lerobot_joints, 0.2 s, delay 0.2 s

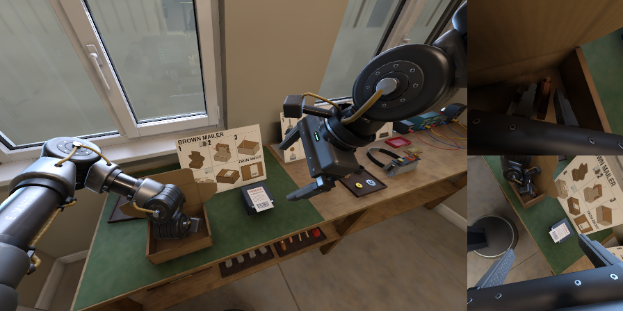R joints 143 36 -98 141 -57 20 -64, 377 -125 440, 30 32 -90, 95 -4 30, 110. L joints 85 22 -125 121 -53 -51 -10, 472 153 44, 49 -10 -86, -20 -98 0, 31. Torso joints 781. Base. Camera 135 -2 684, 76 -2 -65, -2 -100 0
{"right_j1.pos": 142.7, "right_j2.pos": 35.6, "right_j3.pos": -98.0, "right_j4.pos": 140.7, "right_j5.pos": -56.7, "right_j6.pos": 20.4, "right_j7.pos": -63.6, "right_grip.pos": 100, "left_j1.pos": 85.5, "left_j2.pos": 21.7, "left_j3.pos": -125.2, "left_j4.pos": 120.7, "left_j5.pos": -53.5, "left_j6.pos": -51.5, "left_j7.pos": -10.4, "left_grip.pos": 29, "t1.pos": 781.2, "forward.pos": 0.0, "left.pos": 0.0, "turn_left.pos": 0.0}

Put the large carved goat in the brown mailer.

{"right_j1.pos": 142.7, "right_j2.pos": 35.5, "right_j3.pos": -98.0, "right_j4.pos": 140.7, "right_j5.pos": -56.7, "right_j6.pos": 20.3, "right_j7.pos": -63.5, "right_grip.pos": 100, "left_j1.pos": 95.7, "left_j2.pos": 21.6, "left_j3.pos": -124.5, "left_j4.pos": 131.5, "left_j5.pos": -63.3, "left_j6.pos": -46.6, "left_j7.pos": 3.9, "left_grip.pos": 29, "t1.pos": 781.8, "forward.pos": 0.0, "left.pos": 0.0, "turn_left.pos": 0.0}
